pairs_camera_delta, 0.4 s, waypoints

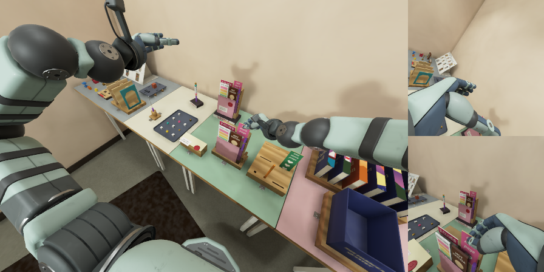R 161 -37 557, -57 24 79, 47 -70 55, 0, tips 14 37 103, 18 47 103, 4 46 100, -9 34 55. L -101 -265 393, 81 -39 44, 58 54 -61, 81, tips 13 10 103, 18 -89 104, 3 -89 105, -11 -90 102. Base. Camera 673, 0 -66 -75

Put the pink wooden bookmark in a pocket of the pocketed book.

R: position x=-1 y=+3 z=+3 rotation rx=+0.0 ry=+0.0 rz=+0.0 thumb thumb_x=-1 thumb_y=-3 thumb_z=+1 index index_x=+2 index_y=+6 index_z=+2 middle middle_x=+1 middle_y=+7 middle_z=+5 ring ring_x=+0 ring_y=+0 ring_z=+0 | L: position x=-1 y=+0 z=+0 rotation rx=+0.1 ry=+0.0 rz=+0.0 | base forward=+0 left=+0 turn_left=+0.0
